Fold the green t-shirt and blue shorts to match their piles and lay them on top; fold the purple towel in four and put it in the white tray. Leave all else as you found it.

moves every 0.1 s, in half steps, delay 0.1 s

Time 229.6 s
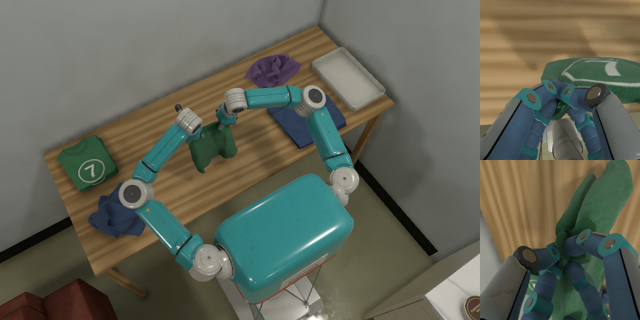C562 R483815456474594524471516406002t500496623i513500619m500512618r496500627e563787458 L454814440492594534528469591000t500504622i504500625m500490622r484500620e415790369

hold
hold
hold
hold
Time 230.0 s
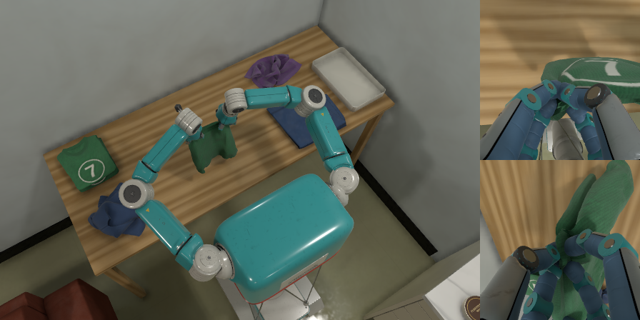C562 R483815456474594524471516406002t500496623i513500619m500512618r496500627e563787458 L454814440492594534528469591000t500504622i504500625m500490622r484500620e415790369

hold
R506490501503502502500 L496490495502500504500
R507482500505502503500 L497482493504500505500
R507470497509502505500 L500472493509500505500
R507464497510502506500e509476496 L501466491510498506500
R508460498512502507500 L501460491511498509500
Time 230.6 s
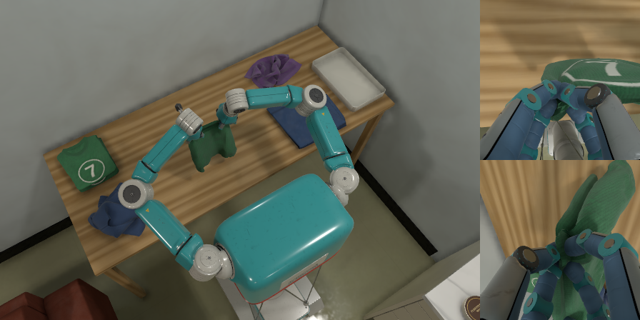C562 R483812456472592527470519406002t500496623i513500619m500512618r496500627e564785458 L454812440490592538529467590000t500504622i504500625m500490622r484500620e415788368

R508458498513500505500 L501458491511498509500
R508458495515500506500 L499460490512498507500
R507458497514502508500i466500470 L499460490514498508500
R508458498512502507500 L500460493513498510500
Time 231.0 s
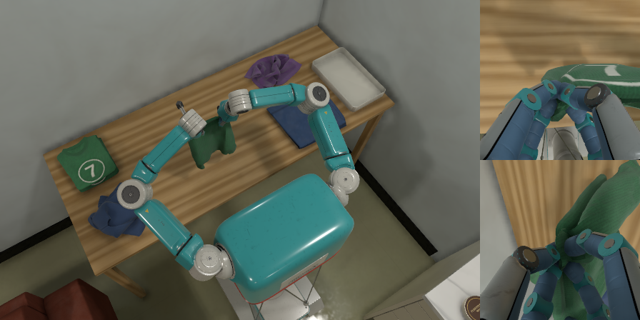C562 R483804455468588535469526408002t500496623i513500619m500512618r496500627e565780456 L455804439485588545530461587000t500504622i504500625m500490622r485500620e415784366

R508460498512502507500 L501462491511498509500
R507470497509502505500 L498468492509500505500
R507478497507500504500 L497478493505500503500
R504486500 L496486495
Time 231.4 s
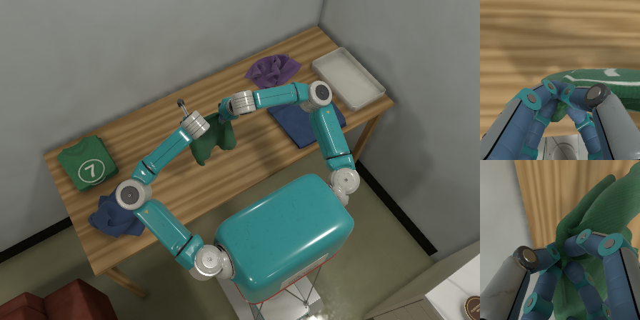C562 R484797455464583542467531411002t500496623i513500619m500512618r496500627e566777455 L455797438481583552532455583000t500504622i504500625m500490622r485500619e415780365

R506492501 L498492496501498503500
hold
hold
hold
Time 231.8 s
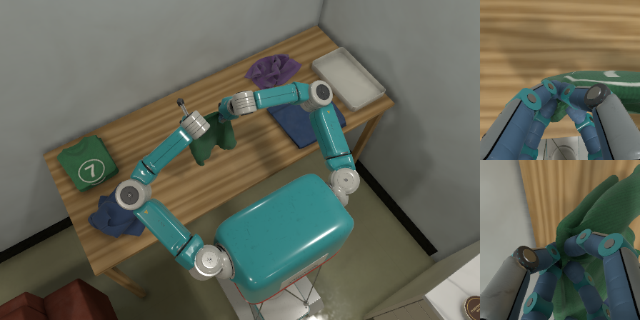C562 R484796454463582543467532411002t500496623i513500619m500512618r496500627e567776455 L455796438480582553532454583000t500504622i504500625m500490622r485500619e416780365

hold
hold
hold
E512499
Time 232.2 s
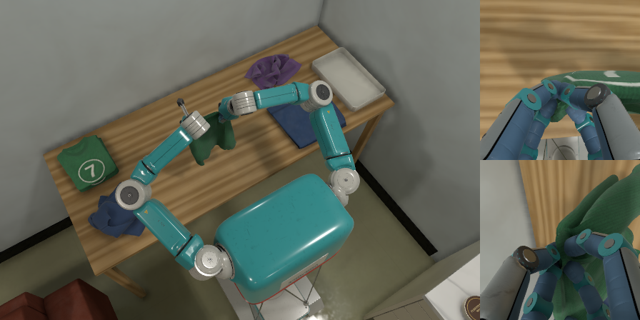C562 R484796454463582543467532411002t500496623i513500619m500512618r496500627e567776455 L455795438480582553532454583000t500504622i504500625m500490622r485500619e416780365

E538496
E572493
E604490
E628488
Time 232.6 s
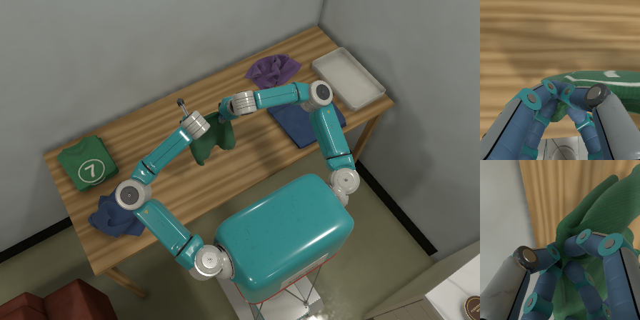C562 R484796454463582543467532411002t500496623i513500619m500512618r496500627e567776455 L455795438480582553532454583000t500504622i504500625m500490622r485500619e416780365

E640487
E639487
E623488
E595491
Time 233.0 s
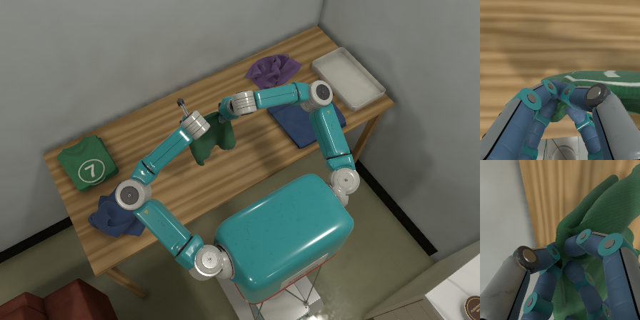C562 R484796454463582543467532411002t500496623i513500619m500512618r496500627e567776455 L455795438480582553532454583000t500504622i504500625m500490622r485500619e416780365

E559494
hold
hold
hold
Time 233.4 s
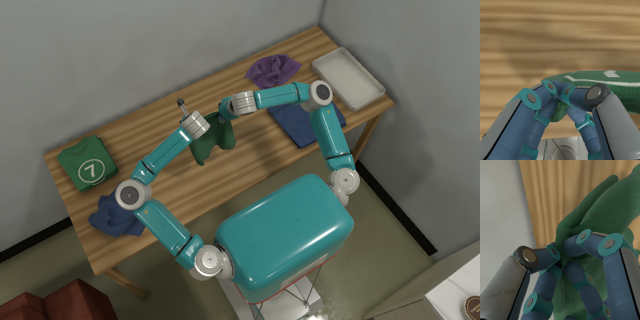C562 R484796454463582543467532411002t500496623i513500619m500512618r496500627e567776455 L455795438480582553532454583000t500504622i504500625m500490622r485500619e416780365

hold
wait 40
E495500
E475500
E444500
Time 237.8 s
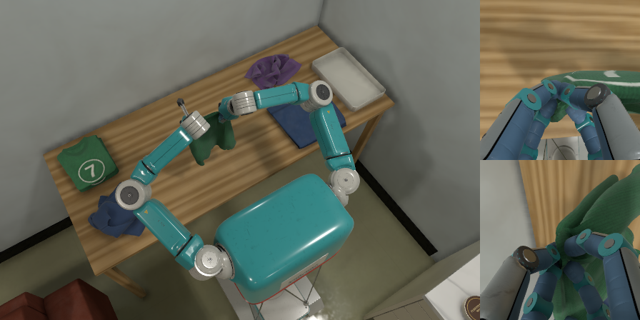C562 R484796454463582543467532411002t500496623i513500619m500512618r496500627e567776455 L455795438480582553532454583000t500504622i504500625m500490622r485500619e416780365

E409500
E382500
E369500
E371500
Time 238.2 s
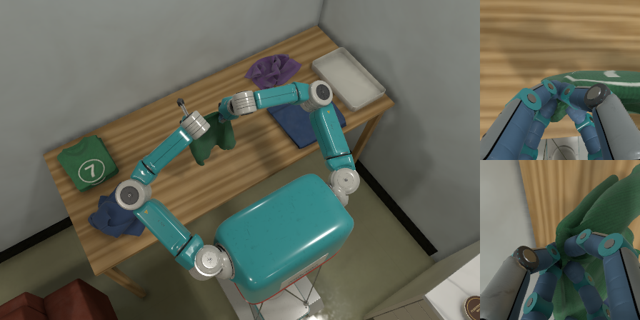C562 R484796454463582543467532411002t500496623i513500619m500512618r496500627e567776455 L455795438480582553532454583000t500504622i504500625m500490622r485500619e416780365

E389500
E421500
hold
hold
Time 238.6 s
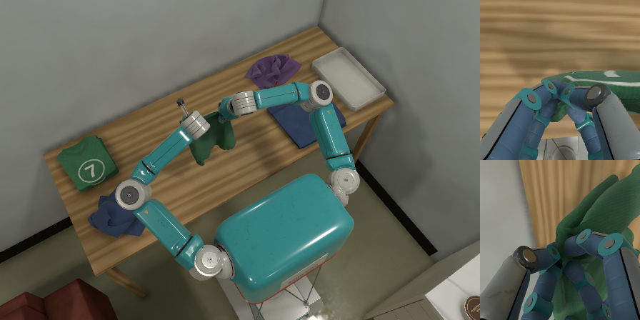C562 R484796454463582543467532411002t500496623i513500619m500512618r496500627e567776455 L455795438480582553532454583000t500504622i504500625m500490622r485500619e416780365

hold
hold
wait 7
B500500501
B500500505
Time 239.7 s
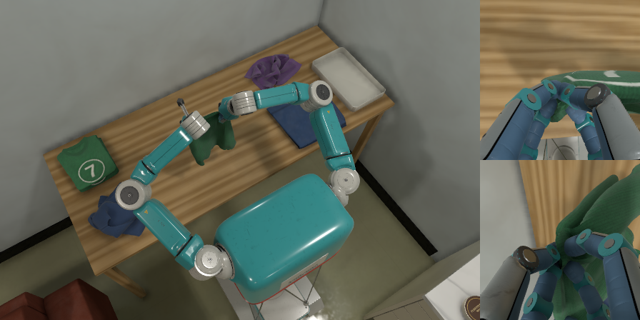C562 R484796454463582543467532411002t500497623i513500619m500512618r496500627e567776455 L455795438480582553532454583000t500504622i504500625m500490622r485500619e416780365

B500500512
B500500521
B500501528
B500502534
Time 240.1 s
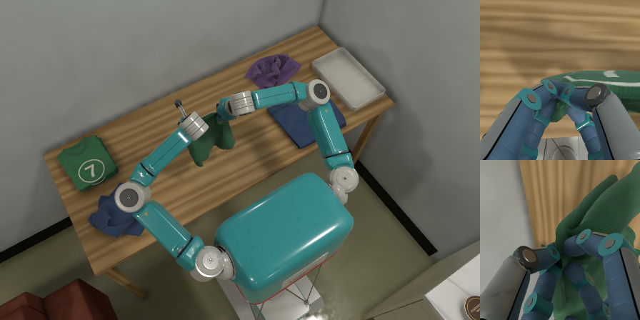C562 R481796453461582542469532410002t500496623i513500619m500512618r496500627e564776456 L453796436478582552530454584000t500504622i504500625m500490622r485500619e415780361

R503496503 L496498496 B500503539
L496498496 B500504545
R501496501 B500506550
L496498496 B500508554
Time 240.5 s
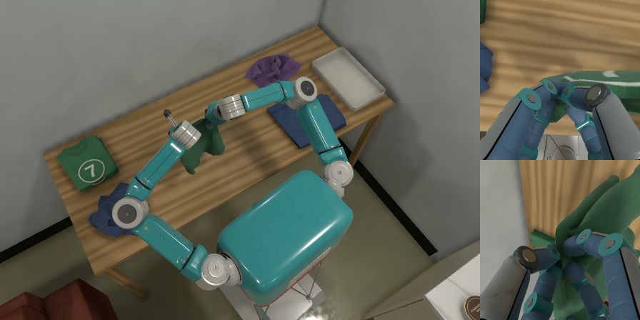C562 R469796447457582537480532407002t500496623i513500619m500512618r496500627e551776460 L443795426472582550520454587000t500504622i504500625m500490622r485500619e415780348

B500510559
B500512564
L497496495 B501514568
B501516573
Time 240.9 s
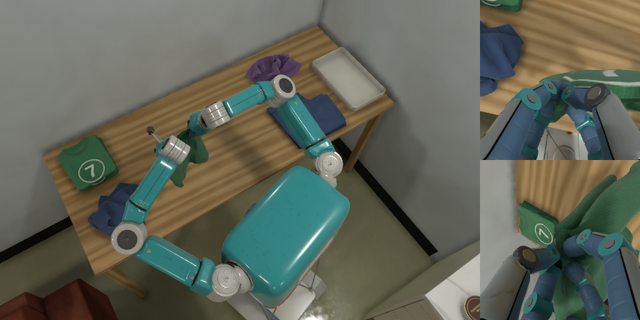C562 R453796435451582529497532405002t500496623i513500619m500512618r496500627e532776462 L432796409464582544504454589000t500504622i504500625m500490622r485500619e417780328

R501498502 B502519574
L498498496 B503521578
B504524579
B504527574
